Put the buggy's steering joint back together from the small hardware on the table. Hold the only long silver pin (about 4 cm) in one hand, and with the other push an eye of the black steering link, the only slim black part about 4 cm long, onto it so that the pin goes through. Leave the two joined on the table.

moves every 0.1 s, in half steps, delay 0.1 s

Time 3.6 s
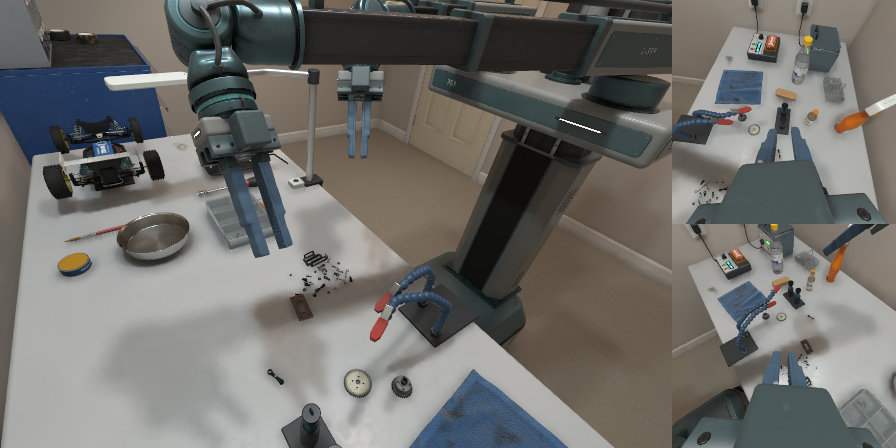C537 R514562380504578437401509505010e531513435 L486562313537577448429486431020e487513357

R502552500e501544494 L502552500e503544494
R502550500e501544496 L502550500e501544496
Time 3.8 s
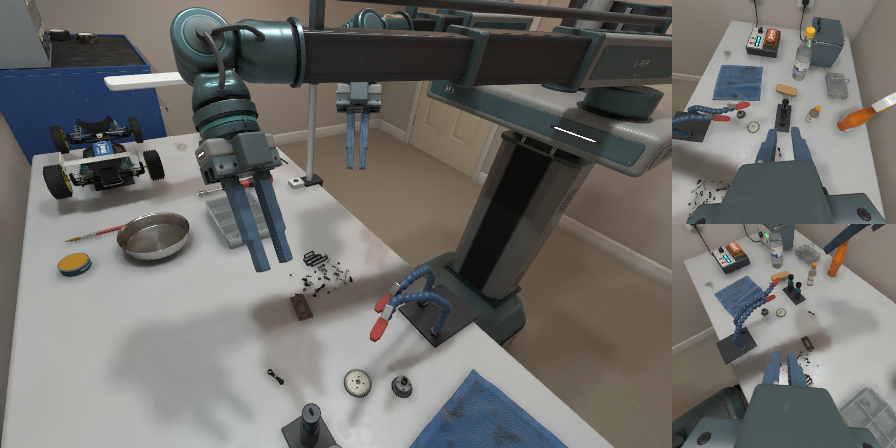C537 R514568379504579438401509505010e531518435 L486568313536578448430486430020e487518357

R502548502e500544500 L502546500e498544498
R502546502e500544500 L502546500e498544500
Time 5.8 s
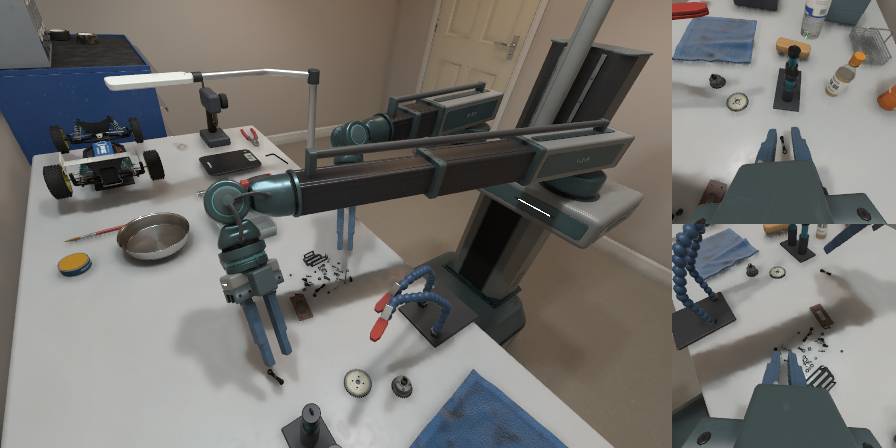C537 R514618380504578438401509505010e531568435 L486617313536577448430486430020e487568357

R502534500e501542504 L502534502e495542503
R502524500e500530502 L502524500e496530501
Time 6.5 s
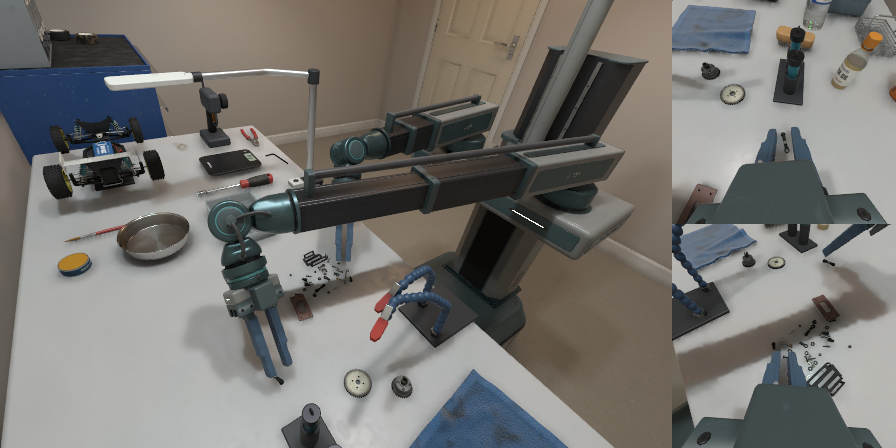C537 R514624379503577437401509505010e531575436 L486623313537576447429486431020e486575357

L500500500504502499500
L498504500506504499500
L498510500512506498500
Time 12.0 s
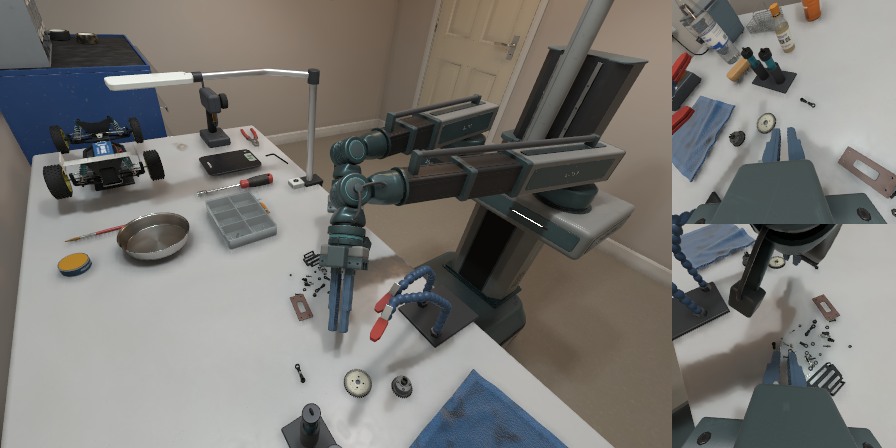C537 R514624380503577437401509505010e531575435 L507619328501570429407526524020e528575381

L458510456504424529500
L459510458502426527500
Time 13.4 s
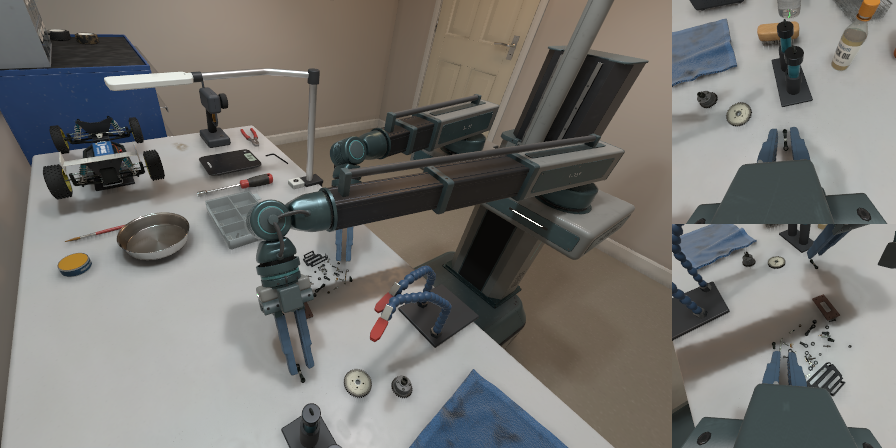C537 R514624380503577437401509505010e531575435 L495626315527581448411500454017e501575359

L500522498521500511500
L500516500517500508500
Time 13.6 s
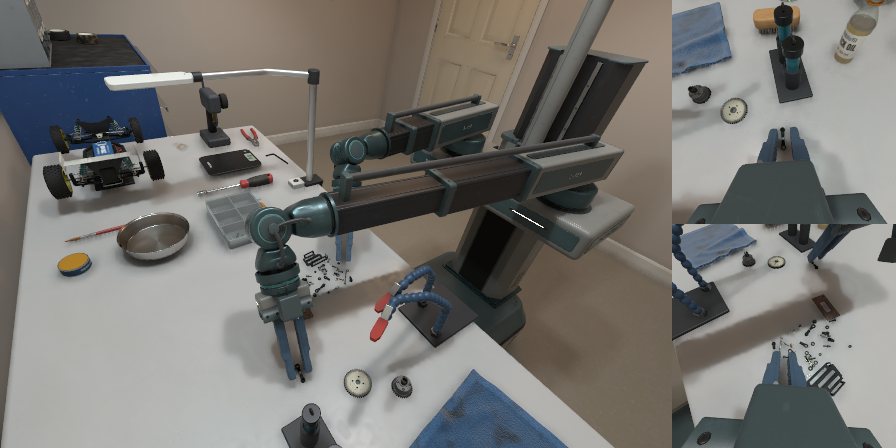C537 R514624380503577437401509505010e531575435 L494629314524586454411500454017e502575355

L502508500511500506500
L502502500
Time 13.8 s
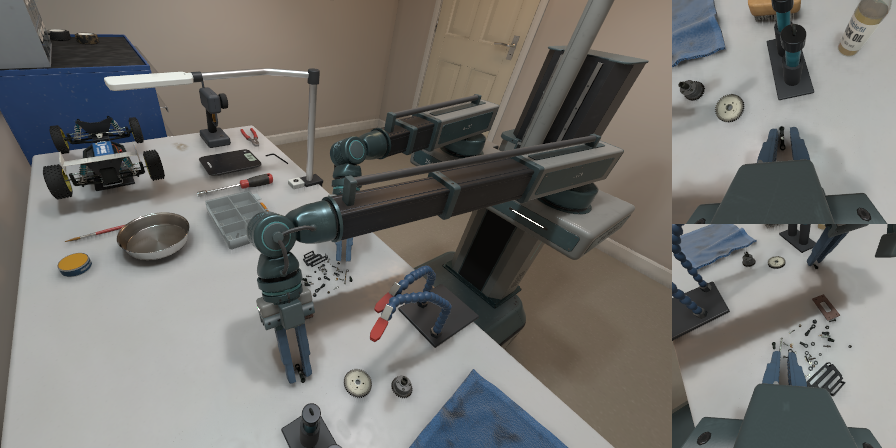C537 R514624380503577437401509505010e531575435 L494631314522588458411500454017e503575353

L502500500504500503500
hold
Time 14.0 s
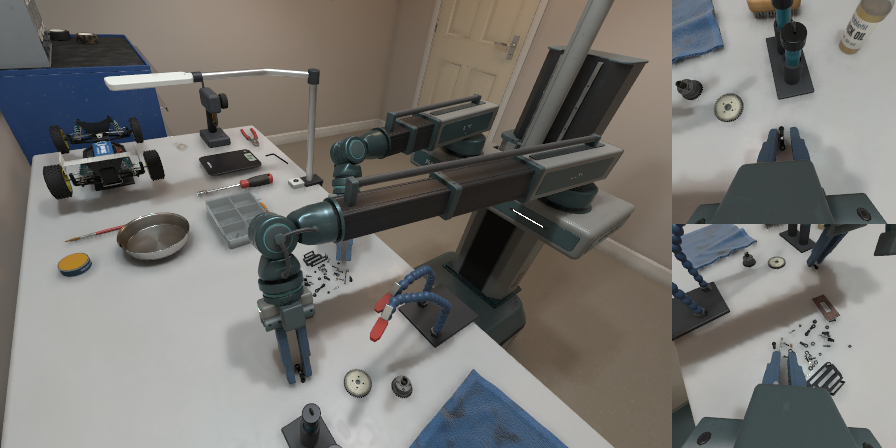C537 R514624380503577437401509505010e531575435 L494631314521589459411500454017e503575352

hold
L502500500502500500483
hold
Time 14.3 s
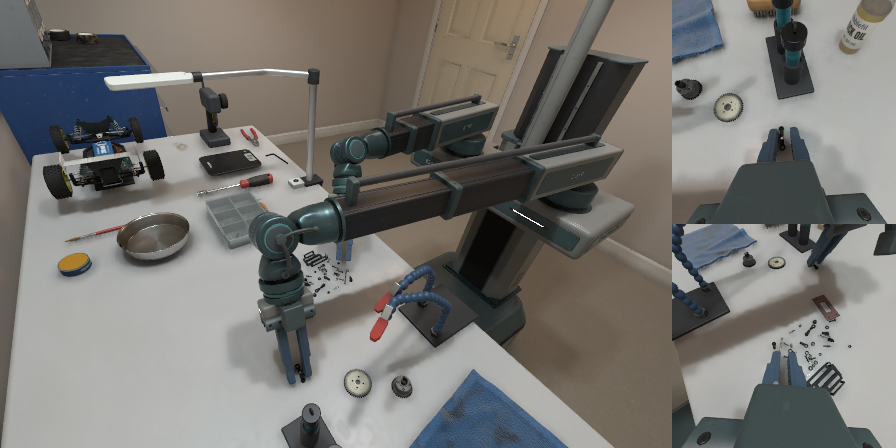C537 R514624380503577437401509505010e531575435 L494631314521589459411499454017e503575352

hold
hold
hold
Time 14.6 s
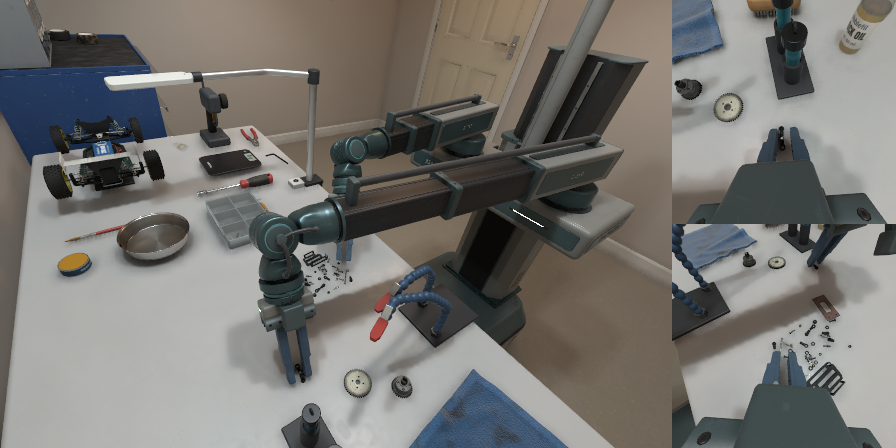C537 R514624380503577437401509505010e531575435 L494631314521589459411499454006e503575352

hold
hold
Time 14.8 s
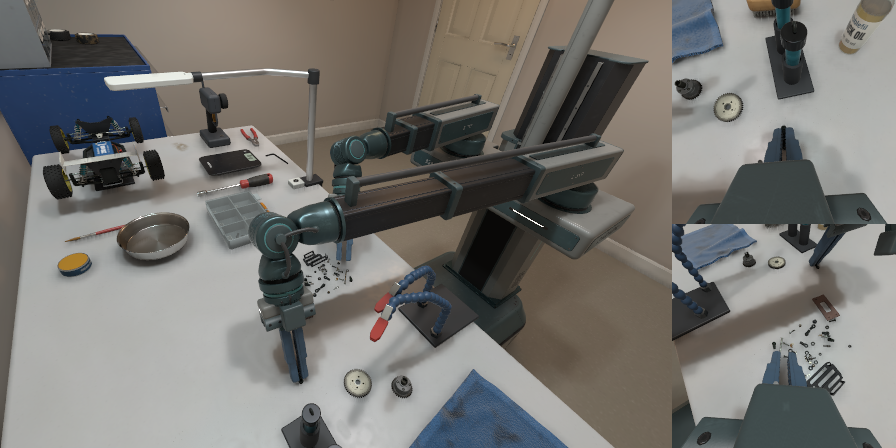C537 R514624380503577437401509505010e531575435 L494631314521589458411499454005e503575352

hold
L504500501500500498500
L504498501
L506494503498500498500
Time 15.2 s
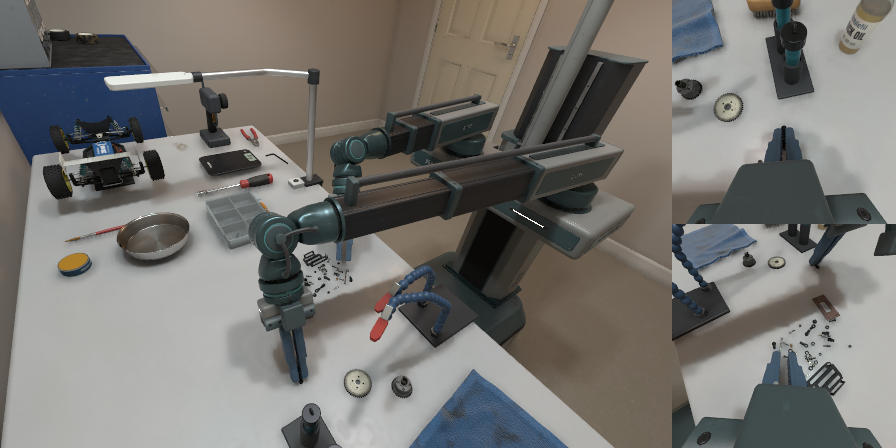C537 R514624380503577437401509505010e531575435 L494631314521588458411500454005e503575353

L506492503494500497500
L506488503495498495500
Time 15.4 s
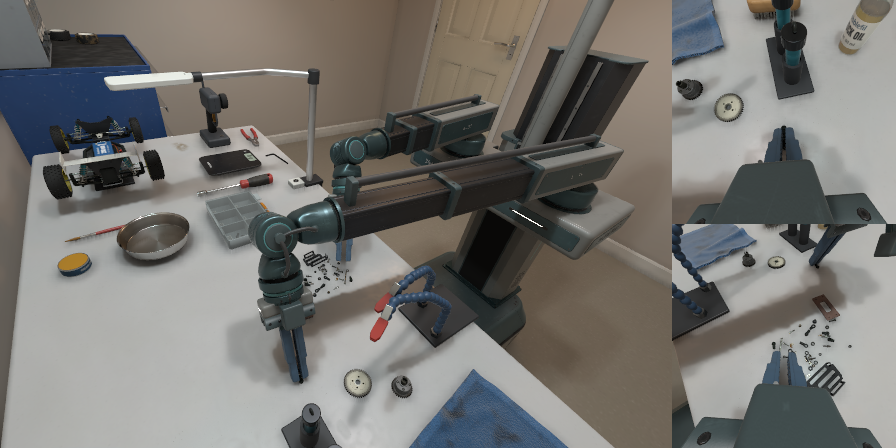C537 R514624379503577437401509505010e531575435 L495630315522587457411500454005e503575354

L504484501493498495500
L504482501489500494500
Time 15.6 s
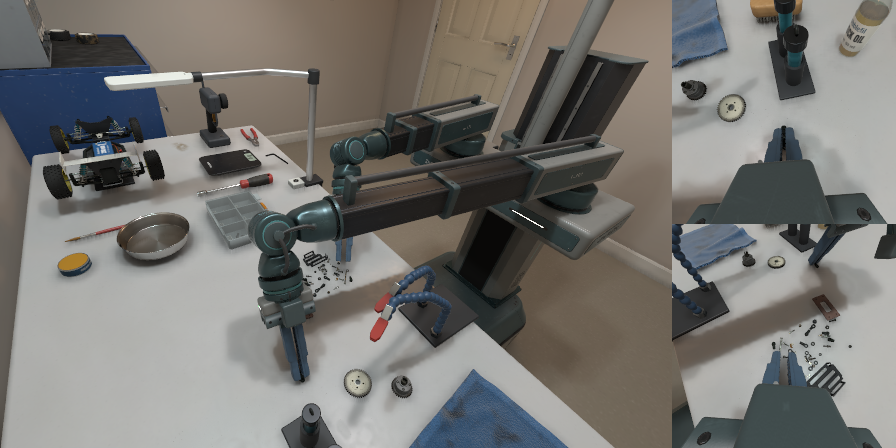C537 R514624379503577437401509505010e531575435 L495629315524586455411500454005e502575355

L505476505485506492500
L507470509484512488500
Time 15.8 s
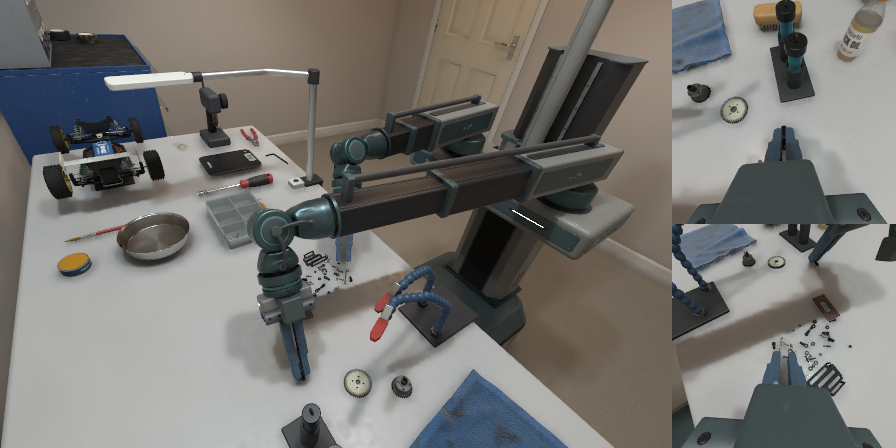C537 R514624380503577437401509505010e531575435 L495627315526583450411500455005e502575358

L511466520484528484500
L520466531485544480500
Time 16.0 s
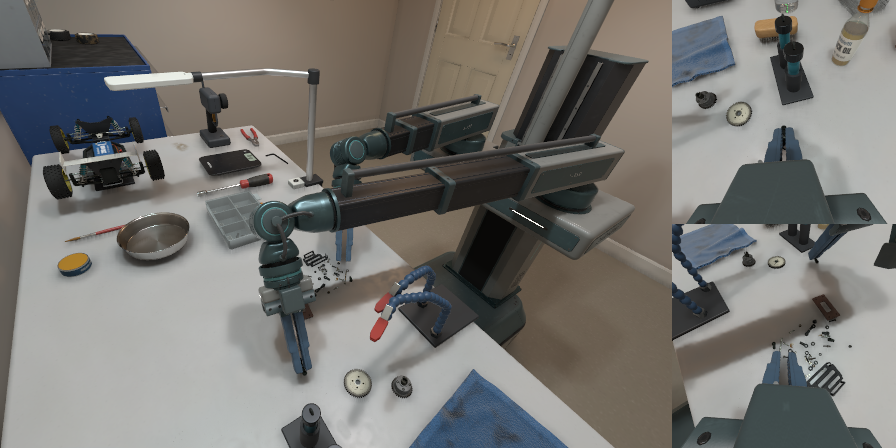C537 R514624380503577437401509505010e531575435 L496625317526578443407504463005e503575363

L531468541489560474500
L536472543492572471500
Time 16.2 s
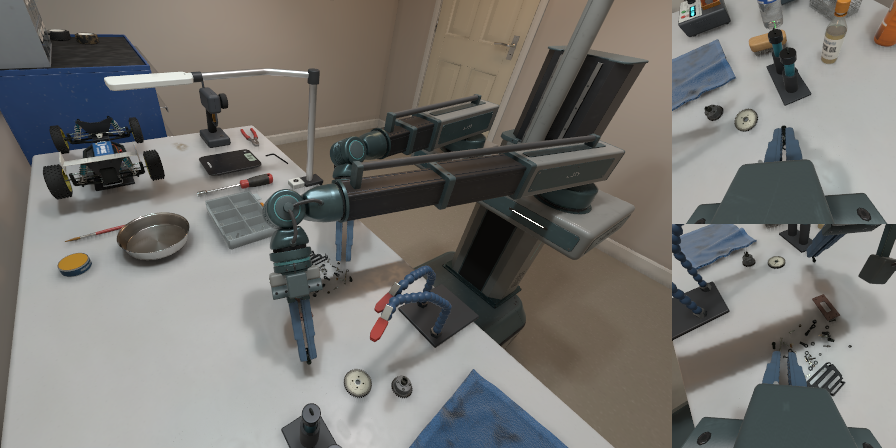C537 R514624380503577437401509505010e531575435 L499621321520573435402512484005e510575372

L539476542492578469500
L537480539492578469500
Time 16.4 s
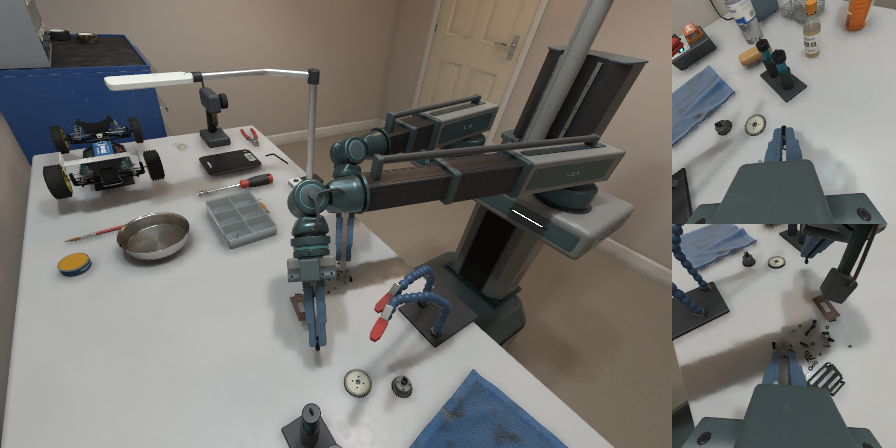C537 R514624380503577437401509505010e531575435 L503619326508570429403523512005e522575380

L537484535493578467500
L539486536491580466500
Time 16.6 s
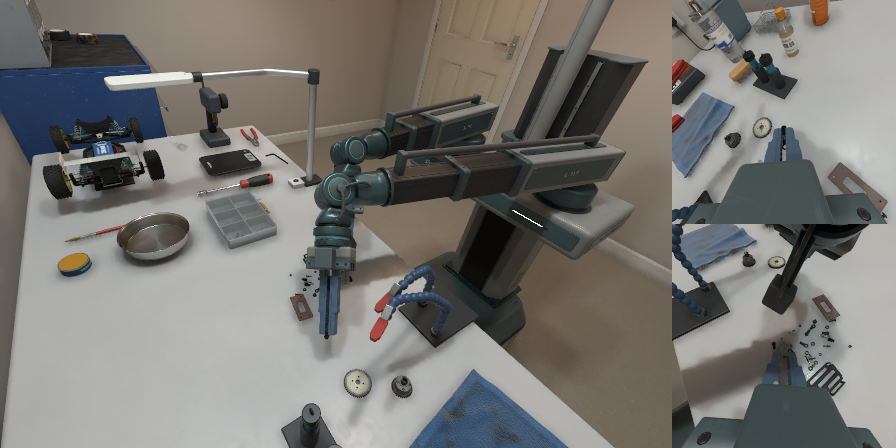C537 R514624380503577437401509505010e531575435 L507618330495567426414535538005e533575385

L539488538488578468500
L541490542486578470500
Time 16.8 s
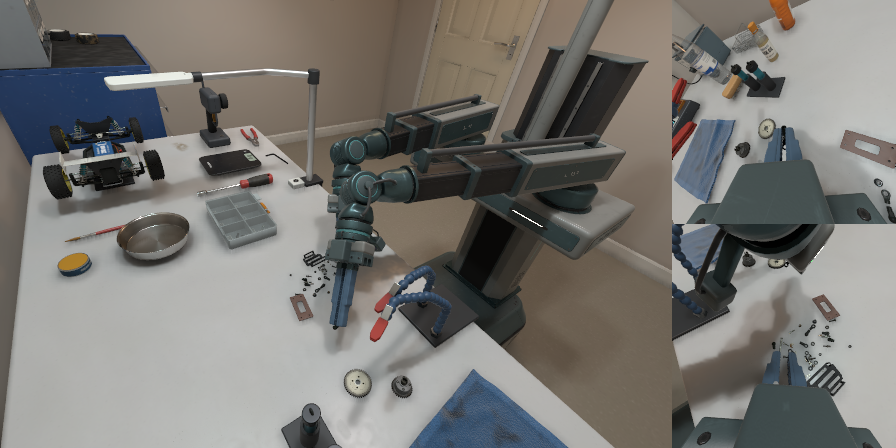C537 R514624380503577437401509505010e531575435 L511617334481566427434547559005e546575389

R502496498498500502500 L540494546486578470500
R503494492497502506500 L541496552486578472500
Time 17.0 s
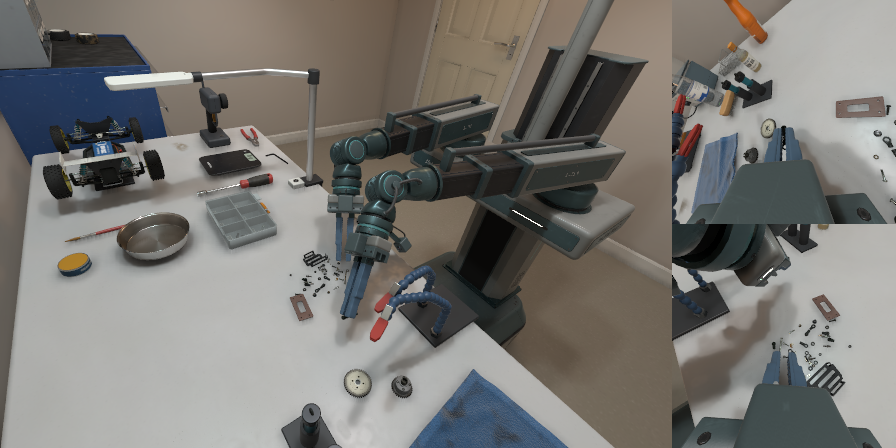C537 R514624379503577436400508505010e531575435 L515616339468565431459556572005e559575392

R504490482495504509500 L540498560483578473500
R506488475494504511500 L539498566483578475500
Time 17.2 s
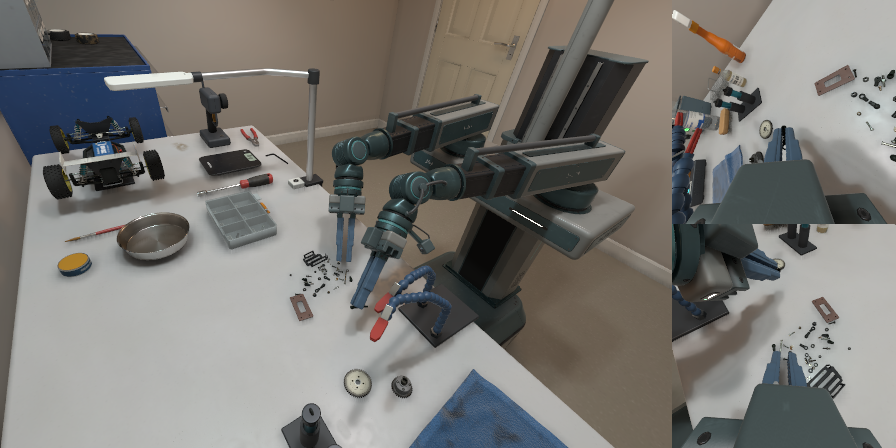C537 R514623378500576435400505507010e533575435 L519616345456565438486563576005e570575394

R505490464495504509500 L533500565483572479500
R504494456499504508500 L528500560486562484500
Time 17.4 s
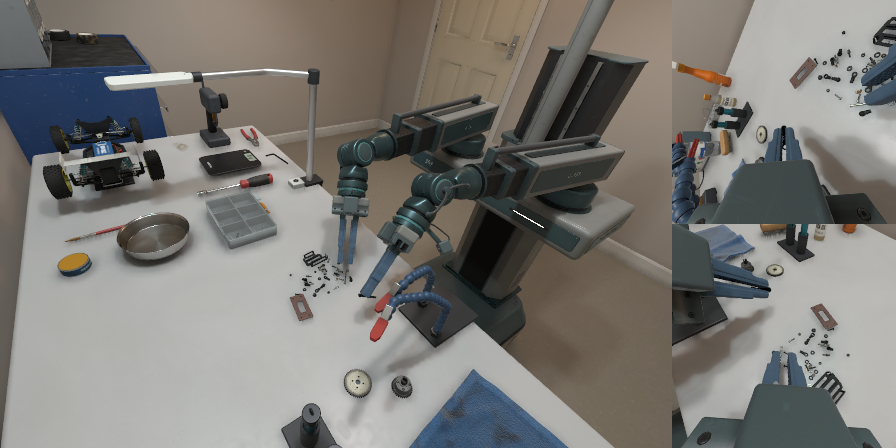C537 R515622374496575434400502508010e535575432 L523616352445565447511568572005e580575396

R501498464 L520500545489544488500
R501500478502500500500 L514498530493528493500
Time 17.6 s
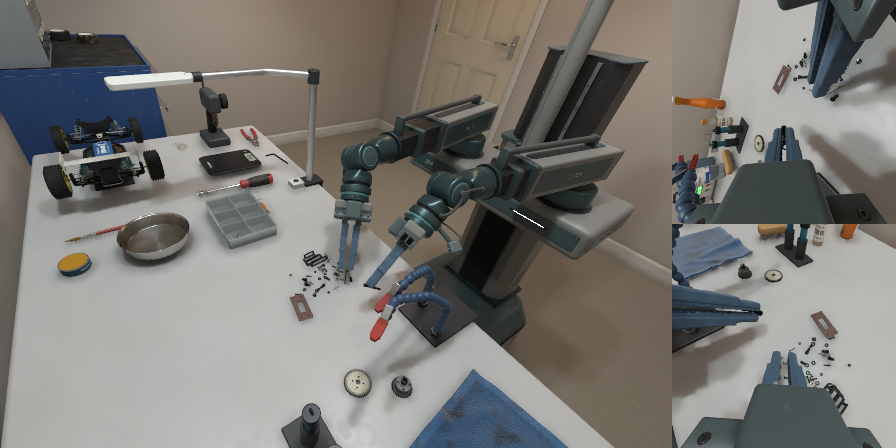C537 R515622369494575434400500509010e536575428 L525616357439565455526570566005e586575397

L506498515496514497500
hold
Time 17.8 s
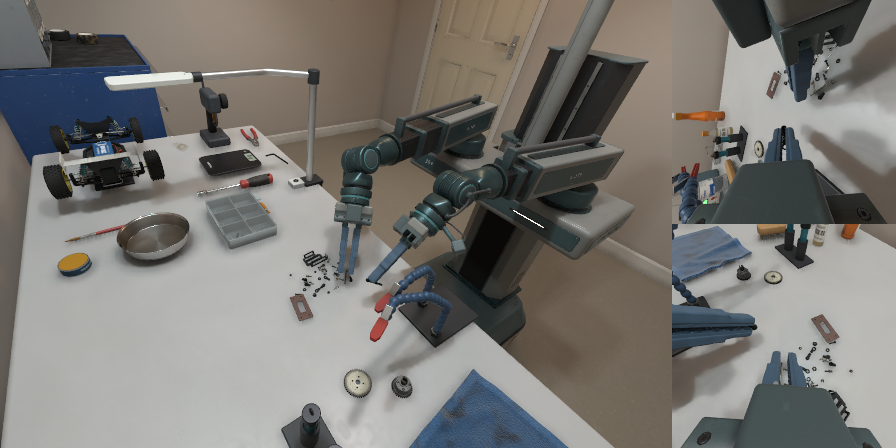C537 R515623368494576435400500509010e536575427 L526616359437565457531571563005e588575397

hold
hold
hold
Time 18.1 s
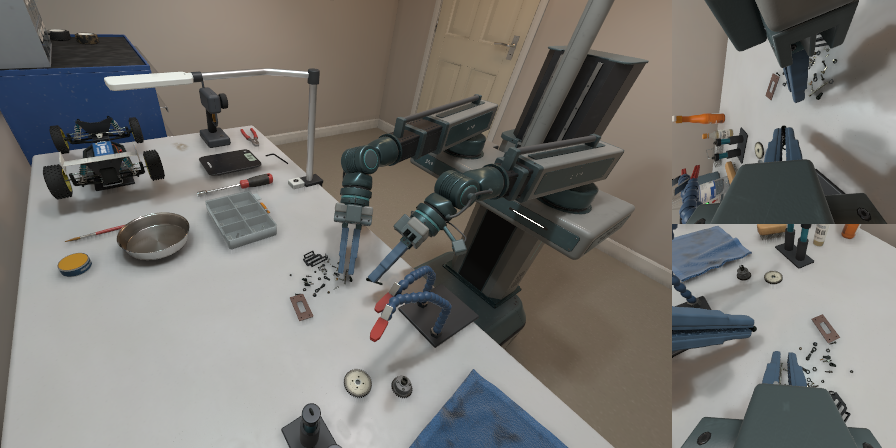C537 R515623368494575435400500509010e536575427 L526616359437565457531571563005e588575397

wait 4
R500500500502500500500
R502506498506500501500
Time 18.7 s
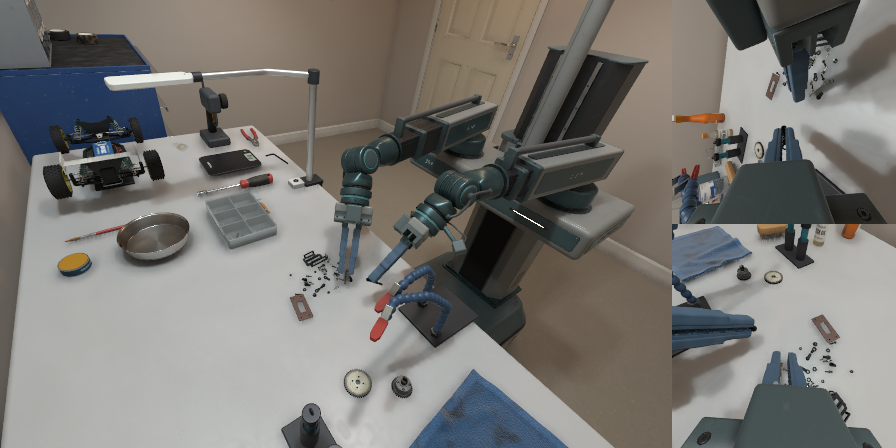C537 R515623368494576435400500509010e536575427 L526616359437565457531571563005e588575397

R503514496512500500500
R503520496516500498500
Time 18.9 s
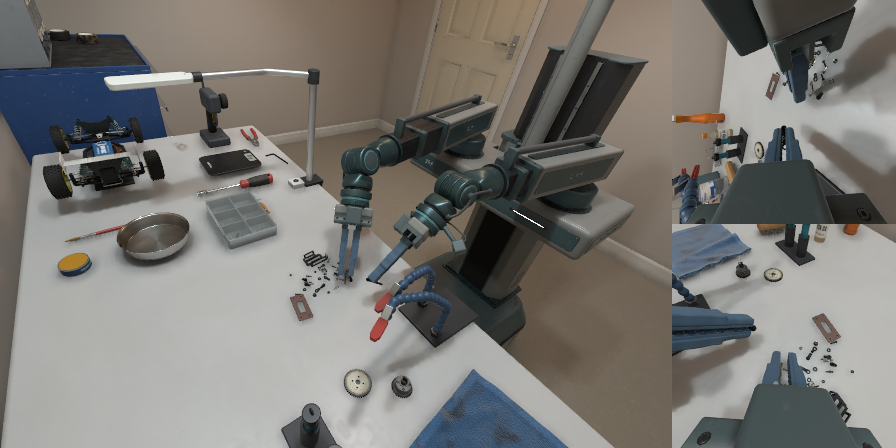C537 R515624368494578438400500509010e536575425 L526616359437565457531571563005e588575397

R502524498521500497500
R502524500523502497500
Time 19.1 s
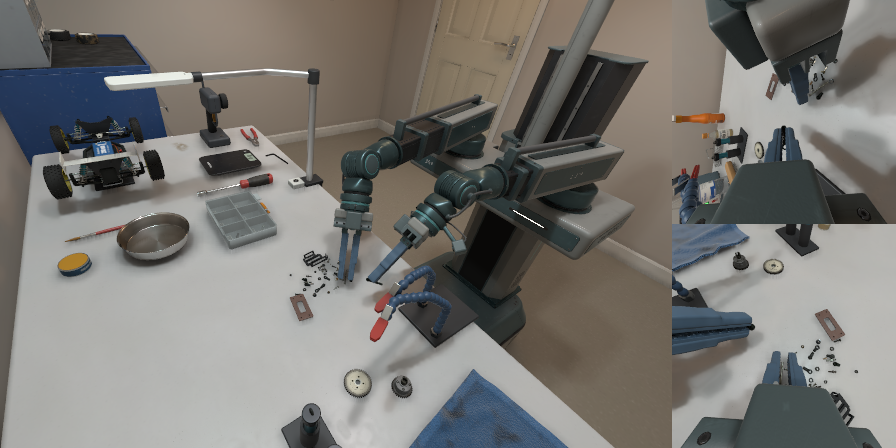C537 R515627368495583444400500509010e535575421 L526616359437565457531571563005e588575397

R502518500518500499500
R502510500512500500500
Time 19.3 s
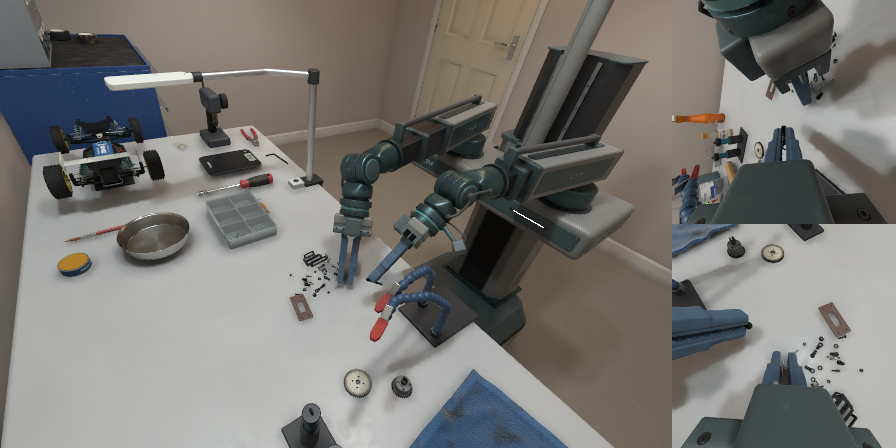C537 R515630367496587450400500509010e534575417 L526616359437565457531571563005e588575397

R500504502508500499500
hold
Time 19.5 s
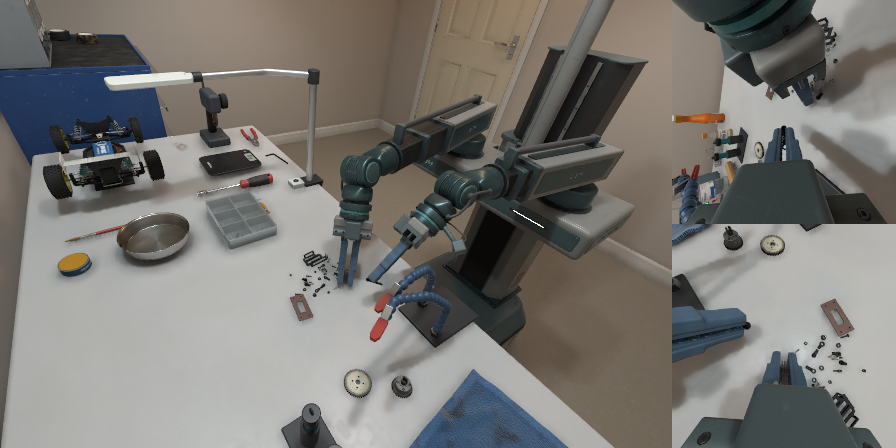C537 R515631368496588453400500509010e534575416 L526616359437565457531571563005e588575397

R502498500
hold
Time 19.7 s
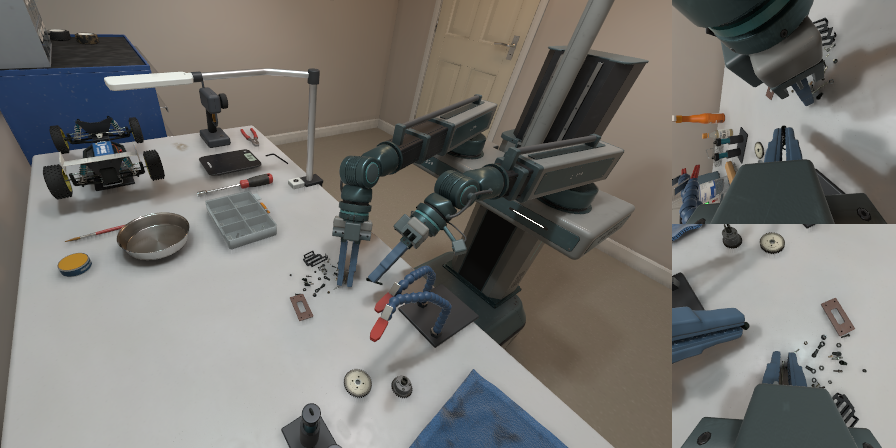C537 R515631368496588453400500509010e534575416 L526616359437565457531571563005e588575397

hold
R502498500500500500490
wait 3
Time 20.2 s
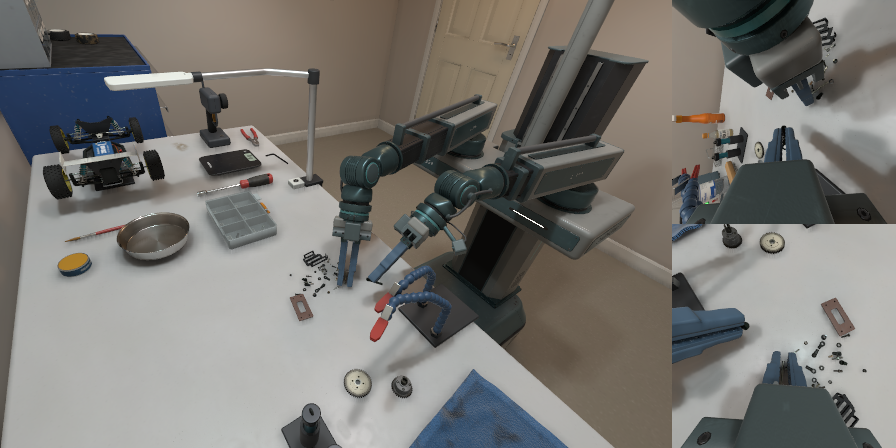C537 R515631368496588453400500509009e534575416 L526616359437565457531571563005e588575397

hold
hold
